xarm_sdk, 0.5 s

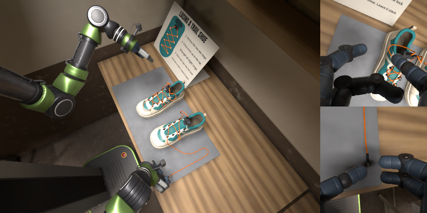R 371 -154 89, 44 -33 -84, 2 -93 38, 14, tips 0 -16 129, 12 15 130, -12 15 130. L 532 338 261, 53 -10 -84, 22 -94 25, 14, tips 0 34 146, 12 -17 147, -12 22 98. Base. Camera 361 -136 800, 19 37 -91, 89 -45 0
right.set_servo_cartesian([371.3, -154.5, 88.6, 155.7, -23.5, 11.4])
right.set_gripper_position(97)
right.move_thumb(0.0, -16.4, 129.3)
right.move_index(11.5, 14.8, 130.2)
right.move_middle(-11.5, 15.3, 130.2)
left.set_servo_cartesian([531.5, 338.2, 261.0, 163.4, -28.4, 21.5])
left.set_gripper_position(97)
left.move_thumb(0.0, 33.7, 145.6)
left.move_index(11.5, -17.4, 146.7)
left.move_middle(-11.5, 21.7, 97.8)
base.move(0.0, 0.0, 0.0)

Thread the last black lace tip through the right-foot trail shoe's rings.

right.set_servo_cartesian([363.8, -163.7, 72.1, 168.3, -17.8, -12.9])
right.set_gripper_position(99)
right.move_thumb(0.0, -16.6, 129.4)
right.move_index(11.5, 15.1, 130.4)
right.move_middle(-11.5, 15.6, 130.3)
left.set_servo_cartesian([524.8, 367.0, 260.7, 163.8, -31.8, 23.8])
left.set_gripper_position(98)
left.move_thumb(0.0, 33.8, 145.7)
left.move_index(11.5, -17.8, 146.8)
left.move_middle(-11.5, 21.3, 98.1)
base.move(0.0, -0.1, 0.0)
